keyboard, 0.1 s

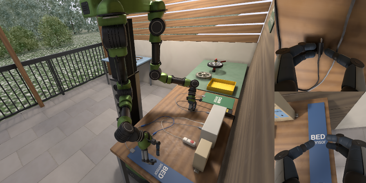R 40 647 409, 46 81 -37, -63 0 -77, 26, tips 0 -22 129, 12 21 131, -12 21 131. L 426 772 927, 13 98 -11, -63 0 -78, 20, tips 0 19 129, 12 -18 131, -12 -19 130. Base. Camera 1574, -5 50 87, 100 9 0

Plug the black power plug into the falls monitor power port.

L> x7 thumb 0 -3 0 index 0 3 0 middle 0 2 0
